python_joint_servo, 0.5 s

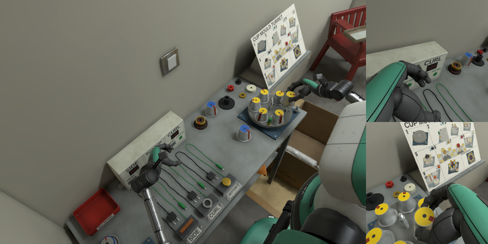R joints -48 30 55 133 50 -52 64, 333 -486 153, 54 34 -77, 53 -85 0, 35, tips 15 20 124, 24 69 125, 6 72 125, -10 43 56, -22 42 51. L joints 49 38 -42 86 88 -57 17, 555 70 163, -25 -66 -71, -94 35 0, 54, tips 15 -12 125, 24 -81 126, 7 -81 125, -10 -40 66, -22 -39 59. Torso joints 323. Base. Camera 145 384 1000, 45 -43 -78, -77 -63 -10
right.servo_j([-0.837, 0.528, 0.960, 2.328, 0.868, -0.912, 1.116])
right.gripper.move(0.035)
right.move_thumb(0.015, 0.020, 0.124)
right.move_index(0.024, 0.069, 0.125)
right.move_middle(0.006, 0.072, 0.125)
right.move_ring(-0.010, 0.043, 0.056)
right.move_little(-0.022, 0.042, 0.051)
left.servo_j([0.847, 0.656, -0.727, 1.494, 1.539, -0.990, 0.300])
left.gripper.move(0.054)
left.move_thumb(0.015, -0.012, 0.125)
left.move_index(0.024, -0.081, 0.126)
left.move_middle(0.007, -0.081, 0.125)
left.move_ring(-0.010, -0.040, 0.066)
left.move_little(-0.022, -0.039, 0.059)
torso.move(0.323)
base.move(0.000, 0.000, 0.000)

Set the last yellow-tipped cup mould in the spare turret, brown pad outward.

right.servo_j([-0.824, 0.491, 0.864, 2.276, 0.804, -0.829, 1.085])
right.gripper.move(0.020)
right.move_thumb(0.020, 0.052, 0.114)
right.move_index(0.022, 0.054, 0.121)
right.move_middle(0.006, 0.057, 0.120)
right.move_ring(-0.011, 0.042, 0.056)
right.move_little(-0.021, 0.041, 0.051)
left.servo_j([0.846, 0.657, -0.727, 1.494, 1.540, -0.990, 0.299])
left.move_thumb(0.015, -0.011, 0.125)
left.move_little(-0.021, -0.040, 0.058)
